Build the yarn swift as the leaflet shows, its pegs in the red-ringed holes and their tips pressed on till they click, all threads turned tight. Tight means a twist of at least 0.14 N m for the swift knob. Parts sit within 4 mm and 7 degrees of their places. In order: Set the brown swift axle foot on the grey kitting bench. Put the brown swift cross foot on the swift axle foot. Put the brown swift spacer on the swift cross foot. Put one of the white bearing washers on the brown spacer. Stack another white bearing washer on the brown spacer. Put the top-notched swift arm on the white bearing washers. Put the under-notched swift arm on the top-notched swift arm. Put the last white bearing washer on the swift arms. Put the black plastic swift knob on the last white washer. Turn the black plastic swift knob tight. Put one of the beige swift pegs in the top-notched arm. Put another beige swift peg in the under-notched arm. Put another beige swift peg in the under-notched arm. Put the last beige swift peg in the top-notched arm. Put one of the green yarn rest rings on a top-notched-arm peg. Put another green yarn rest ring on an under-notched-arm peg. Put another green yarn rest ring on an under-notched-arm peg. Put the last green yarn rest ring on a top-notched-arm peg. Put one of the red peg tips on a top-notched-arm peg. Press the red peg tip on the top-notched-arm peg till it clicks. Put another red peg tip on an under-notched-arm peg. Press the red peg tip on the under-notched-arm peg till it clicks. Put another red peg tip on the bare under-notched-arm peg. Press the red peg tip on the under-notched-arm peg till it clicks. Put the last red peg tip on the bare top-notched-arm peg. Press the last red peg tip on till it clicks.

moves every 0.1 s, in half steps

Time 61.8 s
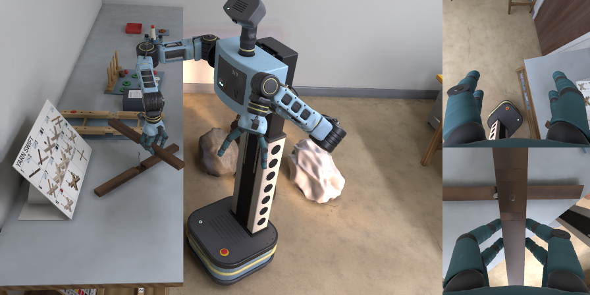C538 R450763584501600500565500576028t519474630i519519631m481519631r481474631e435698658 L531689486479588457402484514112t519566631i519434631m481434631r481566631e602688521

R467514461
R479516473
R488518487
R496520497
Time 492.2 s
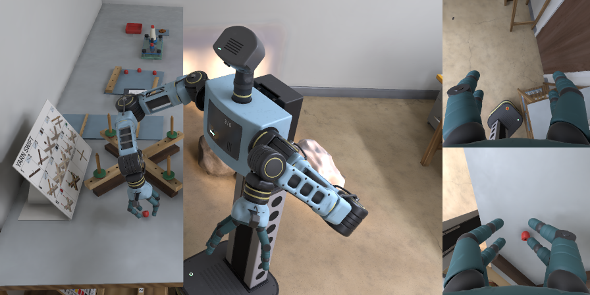C538 R454776509519598500402519490038t519473631i519527631m481527631r481473631e430718584 L526689399479588457402484513112t519566631i519434631m481434631r481566631e595689435

R497496536484458519500
R497496536484458519500
R495498536486460520500
R496506532486462518500
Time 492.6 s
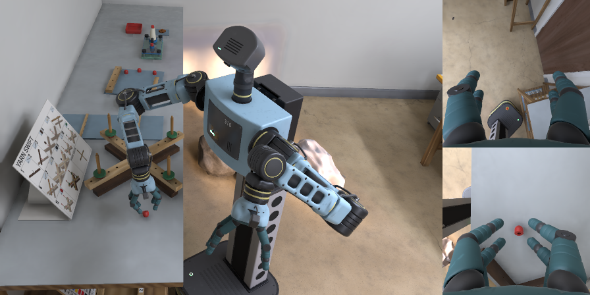C538 R453776515509599494406506466038t519473631i519527631m481527631r481473631e428716591 L526689399479588457402484513112t519566631i519434631m481434631r481566631e595689435

R497524526489472514500
R498540518494482509500
R500536510497490504500
hold
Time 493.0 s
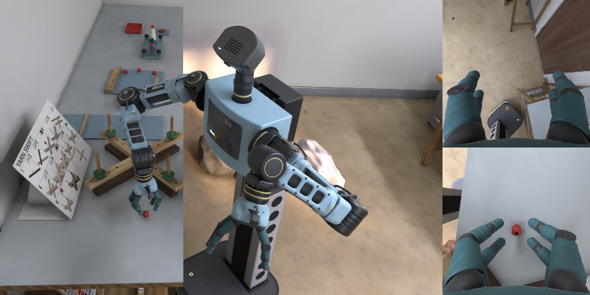C538 R453781517505599491410500456038t519473631i519527631m481527631r481473631e429717595 L526689399480588456402484513112t519566631i519434631m481434631r481566631e595689435

hold
hold
hold
R500518502500504500500
R500536500
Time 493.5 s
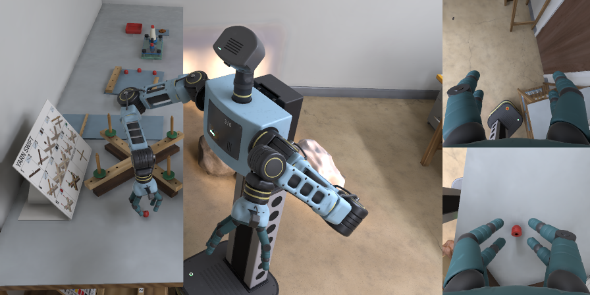C538 R453782517505599491410500456038t519473631i519527631m481527631r481473631e429717595 L526689399480588456402484513112t519566631i519434631m481434631r481566631e595689435

R500546500500504502500
R500546500
R500538502
R502528502t500505500i500495500m500495500r500504500
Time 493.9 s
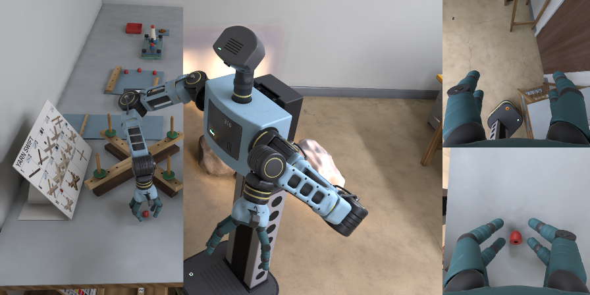C538 R452790517504600491409500458038t519473631i519527631m481527631r481473631e430720594 L526689399480588456402484513112t519566631i519434631m481434631r481566631e595689435

R502518502
R502510502i500495500m500495500r500504500
Rt500505500i500495500m500495500r500504500
Rt500505500i500495500m500495500r500504500
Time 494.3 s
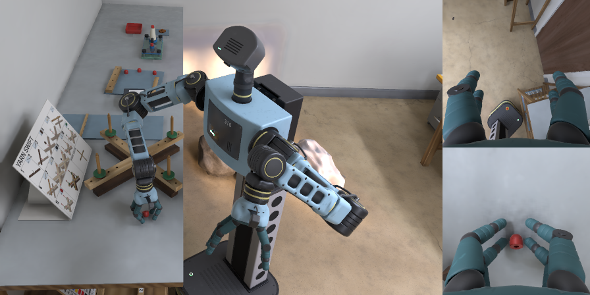C538 R453793517504600491409500458027t519478631i519522631m481522631r481477631e431721594 L526689399480588456402484513112t519566631i519434631m481434631r481566631e595689435

R500500502i500495500m500495500r500504500
Rt500505500i500495500m500495500r500504500
Rt500504500i500495500m500495500r500504500
Rt500505500i500495500m500500499r500499500
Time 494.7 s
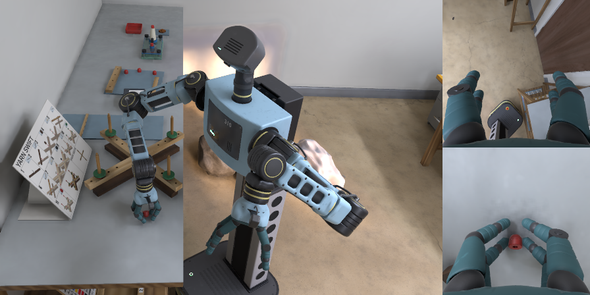C538 R453793517504600491409500458016t519484631i519516631m481517631r481480631e431721594 L526689399480588456402484513112t519566631i519434631m481434631r481566631e595689435

Rt500505500i500495500m500501500r500499500
Rt500505500i500495500
Rt500505500i500495500
Rt500505500i500495500
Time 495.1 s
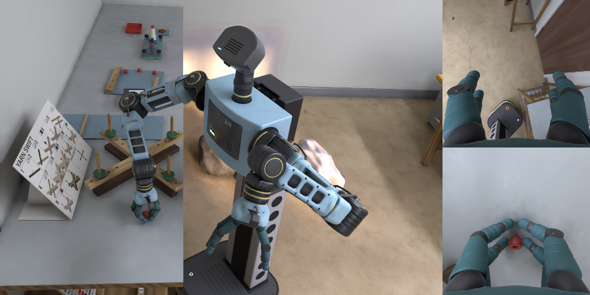C538 R452793517504600491409500458004t519490631i519510631m481518631r481479631e431721594 L526689399480588456402484513112t519566631i519434631m481434631r481566631e595689435

Rt500505500i500495500
Rt500505500i500495500
Rt500502499i500496498m500494498r500506499
Rt500502500i500497500m500495500r500505500
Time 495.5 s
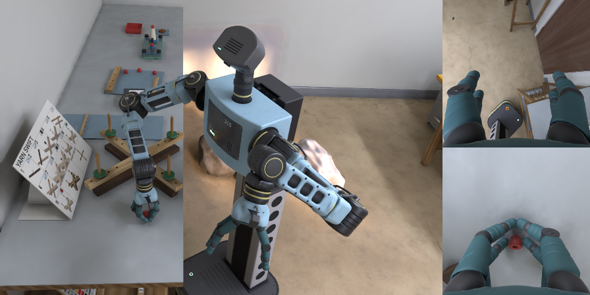C538 R452793517504600491409500458000t519494631i519507632m481518631r481479631e431721594 L526689399480588456402484513112t519566631i519434631m481434631r481566631e595689435

Rt500502500m500497500r500502500
Rt500504499i500494498m500496499r500504499
Rt500504498i500493497m500495498r500505498
hold
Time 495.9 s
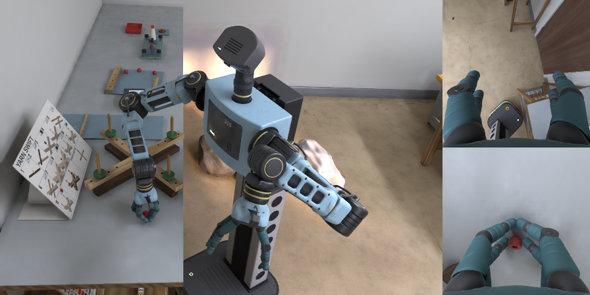C538 R452793517504600491409500458000t519494632i519507632m481517631r481480631e431721594 L526689399480588456402484513112t519566631i519434631m481434631r481566631e595689435

R502492502i500494497
R502482502
R499474504496500497500
R499472504491500494500
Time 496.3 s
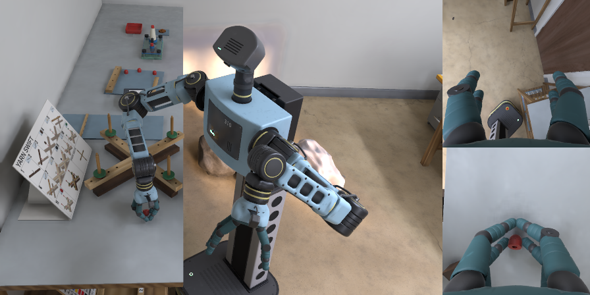C538 R453790517504599490409500458000t519494631i519506632m481516631r481480631e430721594 L526689399480588456402484513112t519566631i519434631m481434631r481566631e595689435

R497478505482500490500i500495497
R497484505474500487500t500503498
R496490507468500486500
R497490505463500482500
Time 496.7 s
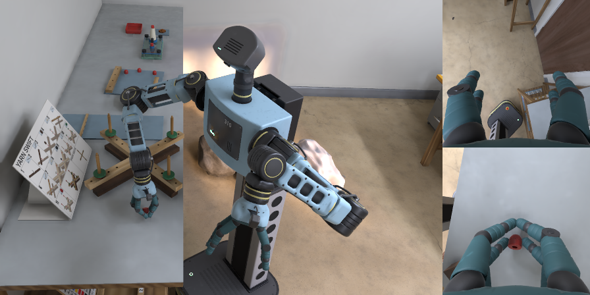C538 R452787517511597478409500458000t519494631i519507631m481516631r481480631e431719602 L526689399479588457402484513112t519566631i519434631m481434631r481566631e595689435

R496492507459500482500t500502499i500495498
R495492507457500479500
R495492507457498479500
R496492507459498480500
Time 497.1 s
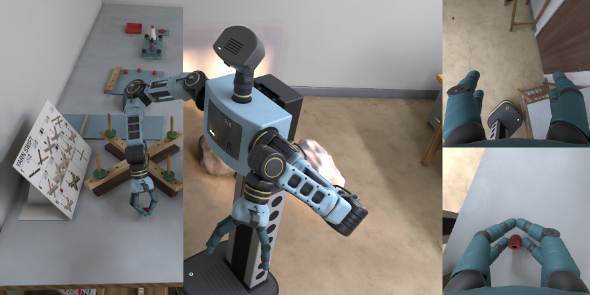C538 R452786517521587456410501457000t519494631i519506631m481516631r481480631e434718615 L526689399479588457402484513112t519566631i519434631m481434631r481566631e595689435

R497492505459500482500i500496498
R497492505459500482500
R495494505462500484500
R493494505470500488500
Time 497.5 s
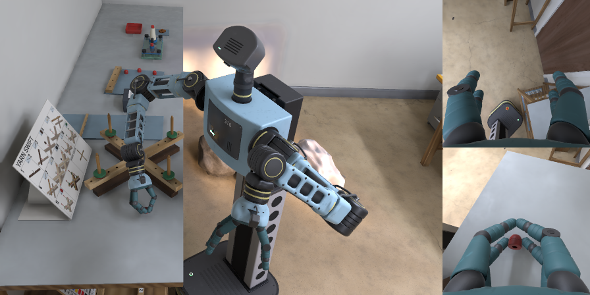C538 R452784517530573438410500456000t519494631i519507631m481516631r481480631e437717623 L526689399479588457402484513112t519566631i519434631m481434631r481566631e595688435

R495496503481502492500t500502499
hold
hold
R502500500498500500500
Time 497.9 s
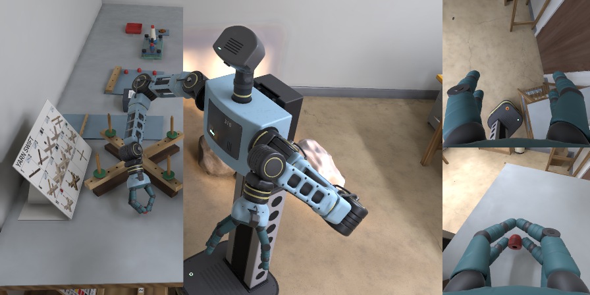C538 R451784517532566432410500457000t519494631i519507631m481516631r481480631e438717625 L526689399480588456402484513112t519566631i519434631m481434631r481566631e595688435

hold
hold
Rt500502499
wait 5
R500512502498500498500
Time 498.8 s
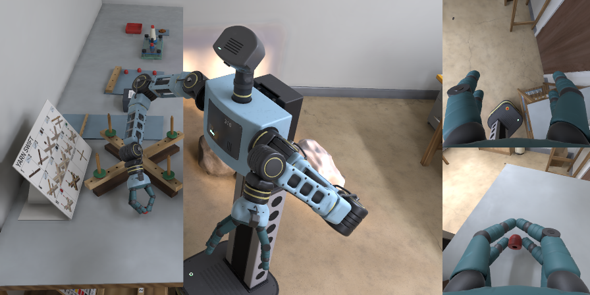C538 R451784517532566432410500457000t519494630i519506631m481516631r481480631e438718625 L526689399480588456402484513112t519566631i519434631m481434631r481566631e595688435

R500526502496500497500i500497498
R500530502
R500526502496500499500
R502520502
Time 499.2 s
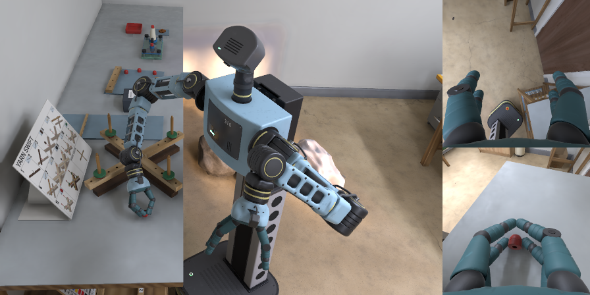C538 R451788517533564431410500457000t519494630i519507630m481516631r481480631e439720624 L526689399480588456402484513112t519566631i519434631m481434631r481566631e595688435

R502514502t500501499
R502508502
R500504502
hold
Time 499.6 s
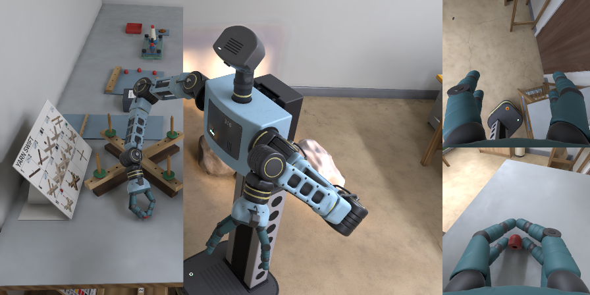C538 R451790517533564430410500457000t519493630i519507630m481516631r481480631e439721624 L526689399480588456402484513112t519566631i519434631m481434631r481566631e595688435

hold
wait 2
Rt500496501i500503500m500499499r500502499
Rt500486502i500513502m500505500r500497500
Rt500480501i500520501m500509500r500494500
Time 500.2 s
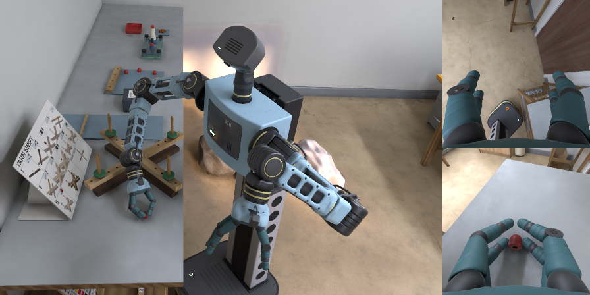C538 R451790517533564430410500457010t519486631i519512631m481519631r481479631e439721624 L526689399480588456402484513112t519566631i519434631m481434631r481566631e595688435

Rt500483500i500518501m500509500r500494500
hold
Rt500497500m500503500
hold
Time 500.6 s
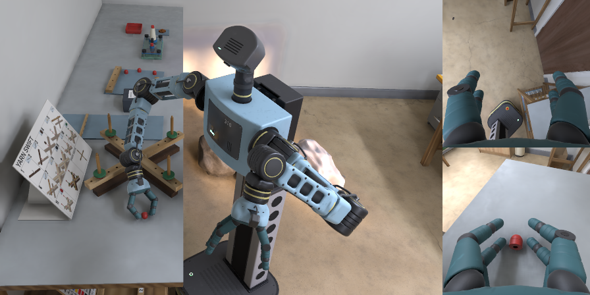C538 R451790517533564430410500457038t519473631i519527631m481526631r481474631e439721624 L526689399480588456402484513112t519566631i519434631m481434631r481566631e595688435

hold
Rt500501500i500499500
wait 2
R502472502
R502448502t500499500i500501500m500501500r500499500
R502438502504500503500
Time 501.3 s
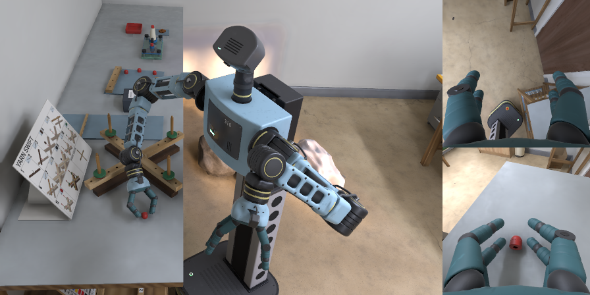C538 R451787517533564430410500457037t519473631i519526631m481526631r481474631e439719625 L526689399480588456402484513112t519566631i519434631m481434631r481566631e595688435

R502446500509500504500
R502464500521500508500
R502480500531500510500
R502492502538502514500
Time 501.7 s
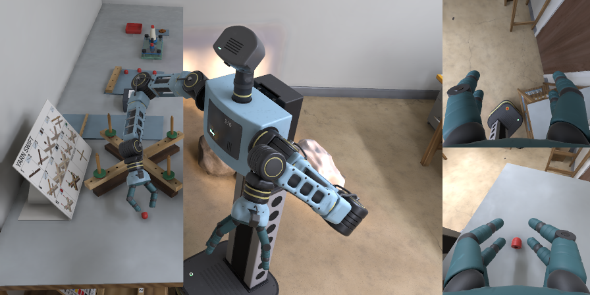C538 R451780517531572437410501457038t519473631i519527631m481527631r481473631e437715624 L526689399480588456402484513112t519566631i519434631m481434631r481566631e595688435

R500496502542504516500
R497496504543504519500e474494448
R500496502545504519500
R500498502545502519500
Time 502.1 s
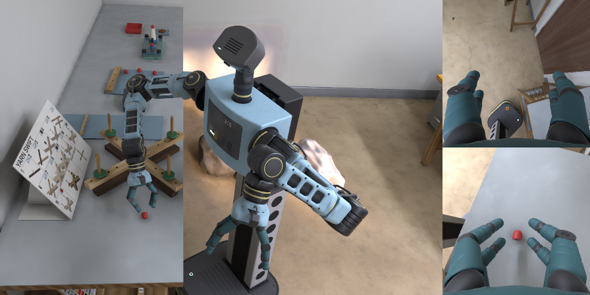C538 R451780518522587456409503459038t519473631i519527631m481527631r481473631e433715617 L526689399480588456402484513112t519566631i519434631m481434631r481566631e595688435

R500498502545502519500
R500498502545502519500
R500496502543504519500
R502498502543502519500
